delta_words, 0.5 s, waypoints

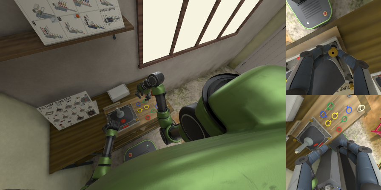R 3 626 362, 0 100 0, 99 0 -17, 29, tips 0 -24 145, 12 22 146, -12 23 146. L -283 927 176, 0 100 0, -100 0 6, 14, tips 0 17 146, 12 -15 147, -12 -13 146. Base. Camera 1820, 0 85 52, 100 0 0

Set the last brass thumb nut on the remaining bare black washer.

R open 1t500500500i500500500m500500500 L down 8 close 14t500492498i500509497m500504499 B500500500
